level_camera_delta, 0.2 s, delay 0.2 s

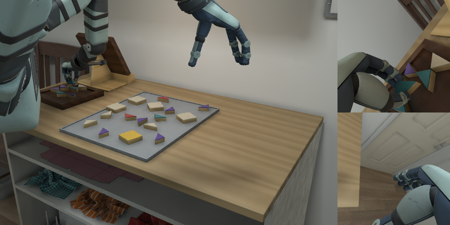R 93 162 660, 0 100 0, 96 0 30, 81, tips 13 -10 103, 18 89 104, 3 90 105, -11 90 102. L -397 424 1363, -24 95 22, 71 32 -63, 17, tips 13 -24 105, 20 -54 106, 5 -54 106, -8 -35 50. Base. Camera 499, 0 38 92, 100 0 0

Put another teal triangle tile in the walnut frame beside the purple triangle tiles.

R500500501 L457512530509492511485t500494499i499503499m500503499r500500500 B500500500
